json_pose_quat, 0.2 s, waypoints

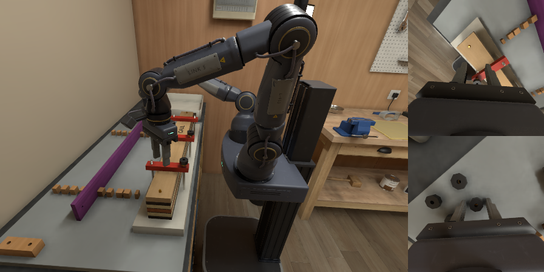R 623 -406 34, -9 -15 -99, -87 50 0, 46. L 389 297 250, 0 0 -100, 72 -69 0, 42. Base. Camera 255 778 590, 2 -88 -47, -100 -4 4
{"right": {"position": [0.623, -0.406, 0.034], "rotation": [0.074, 0.497, -0.863, 0.043], "gripper": 0.046}, "left": {"position": [0.389, 0.297, 0.250], "rotation": [0.000, -0.921, -0.391, -0.001], "gripper": 0.042}, "base": [0.000, 0.000, 0.000]}

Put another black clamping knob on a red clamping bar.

{"right": {"position": [0.623, -0.406, 0.035], "rotation": [0.076, 0.497, -0.863, 0.044], "gripper": 0.000}, "left": {"position": [0.389, 0.298, 0.250]}, "base": [0.000, 0.000, 0.001]}
